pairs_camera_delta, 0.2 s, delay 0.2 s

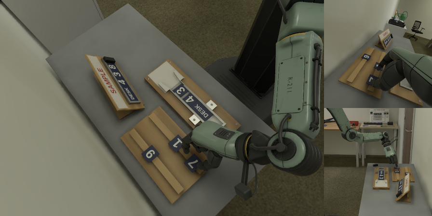R 90 138 577, -22 58 79, -65 -69 32, 21, tips 19 28 149, 20 84 150, 8 52 89, -13 48 79. Base. Camera 1457, -9 -37 -92

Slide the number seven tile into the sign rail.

position x=+2 y=+8 z=+3 rotation rx=-0.2 ry=-0.1 rz=-0.1 grip=+1 thumb thumb_x=+0 thumb_y=+0 thumb_z=+0 index index_x=+0 index_y=+0 index_z=+0 middle middle_x=+0 middle_y=+0 middle_z=+0 ring ring_x=+0 ring_y=+0 ring_z=-1 | base forward=+0 left=+0 turn_left=+0.0
